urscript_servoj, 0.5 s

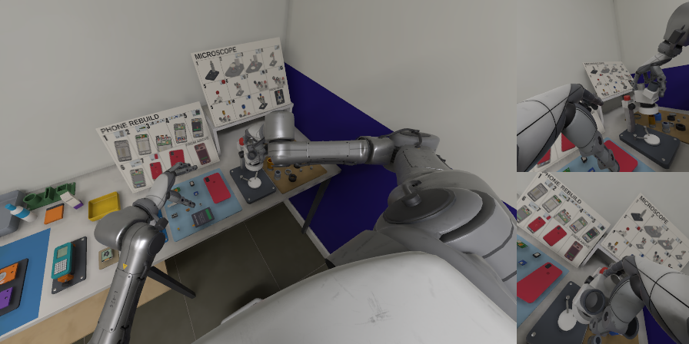R joints 30 63 -48 129 24 -76 69, 587 -282 229, 9 -3 -100, 100 -1 9, 77, tips 12 8 134, 27 101 136, 8 101 135, -11 46 60. L joints 11 15 -33 122 25 -47 25, 553 -32 222, 19 -65 -73, -80 33 -50, 104, tips 9 10 133, 25 -112 135, 7 -113 135, -11 -113 131. Torso joints 887. Base. Head -29 50. Camera 123 -40 741, 56 -31 -77, -49 -87 0
servoj([0.5323, 1.0947, -0.8346, 2.2561, 0.4148, -1.3236, 1.2028]) # right
rq_move(65) # right
set_thumb([0.012, 0.008, 0.134]) # right
set_index([0.027, 0.101, 0.136]) # right
set_middle([0.008, 0.101, 0.135]) # right
set_ring([-0.011, 0.046, 0.060]) # right
servoj([0.1834, 0.2534, -0.5818, 2.1305, 0.4289, -0.8201, 0.4376]) # left
rq_move(0) # left
set_thumb([0.009, 0.010, 0.133]) # left
set_index([0.025, -0.112, 0.135]) # left
set_middle([0.007, -0.113, 0.135]) # left
set_ring([-0.011, -0.113, 0.131]) # left
set_torso([0.887])
set_base([0.000, 0.000, 0.0000])
set_head([-0.5071, 0.8726])

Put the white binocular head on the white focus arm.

servoj([0.5125, 1.0838, -0.8425, 2.2426, 0.3858, -1.3075, 1.2028]) # right
rq_move(102) # right
set_thumb([0.009, 0.045, 0.129]) # right
set_index([0.025, 0.079, 0.136]) # right
set_middle([0.006, 0.078, 0.132]) # right
servoj([0.1823, 0.2537, -0.5820, 2.1315, 0.4286, -0.8195, 0.4373]) # left
set_base([0.000, 0.000, 0.0002])
set_head([-0.5045, 0.8730])
